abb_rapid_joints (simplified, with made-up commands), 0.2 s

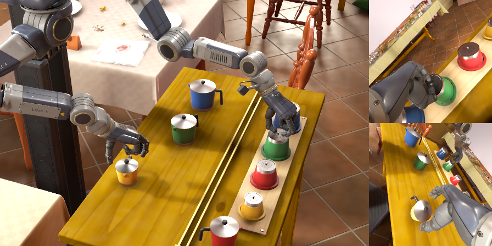R joints 106 70 -134 125 58 -33 -19, 283 -215 97, 0 1 -100, 70 72 0, 81, tips 15 -1 124, 24 95 125, 6 95 125, -10 40 66, -22 39 60. L joints -1 42 -16 50 16 -50 -4, 673 74 75, 5 -7 -100, -95 29 -7, 6, tips 18 -31 106, 18 -61 108, 7 -44 71, -10 -41 63, -22 -40 56. Torso joints 644. Base. Camera 907 -1376 1159, -29 76 -59, 93 36 0
T_ROB_R: MoveAbsJ [106.2,70.3,-134.4,124.6,58.0,-33.3,-18.7], v10, fine, tool0;
T_ROB_R: g_MoveTo 81.2;
T_ROB_R: Set_thumb [14.9,-1.0,124.4];
T_ROB_R: Set_index [23.9,95.0,125.5];
T_ROB_R: Set_middle [5.9,95.3,125.2];
T_ROB_R: Set_ring [-9.8,40.4,66.0];
T_ROB_R: Set_little [-21.6,39.4,59.9];
T_ROB_L: MoveAbsJ [-1.4,41.9,-16.1,50.5,16.4,-50.2,-4.4], v10, fine, tool0;
T_ROB_L: g_MoveTo 6.2;
T_ROB_L: Set_thumb [17.9,-31.2,106.4];
T_ROB_L: Set_index [18.4,-61.2,108.1];
T_ROB_L: Set_middle [6.8,-43.6,71.3];
T_ROB_L: Set_ring [-10.3,-40.6,62.6];
T_ROB_L: Set_little [-21.9,-39.9,56.4];
Set_torso [643.7];
Set_base [0.0,0.0,0.0];

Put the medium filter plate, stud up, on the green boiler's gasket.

T_ROB_R: g_MoveTo 81.7;
T_ROB_R: Set_thumb [15.7,-1.5,124.1];
T_ROB_R: Set_index [23.7,95.5,124.9];
T_ROB_R: Set_middle [5.9,95.5,125.2];
T_ROB_R: Set_ring [-10.6,40.0,66.0];
T_ROB_R: Set_little [-21.4,39.4,60.0];
T_ROB_L: MoveAbsJ [-1.4,41.8,-16.1,50.5,16.3,-50.2,-4.4], v10, fine, tool0;
T_ROB_L: g_MoveTo 8.9;
T_ROB_L: Set_thumb [17.5,-29.1,106.5];
T_ROB_L: Set_index [18.2,-61.7,108.1];
T_ROB_L: Set_middle [5.8,-43.6,73.6];
T_ROB_L: Set_ring [-10.4,-40.0,65.0];
T_ROB_L: Set_little [-21.8,-39.9,58.2];
Set_base [0.1,-0.1,0.0];
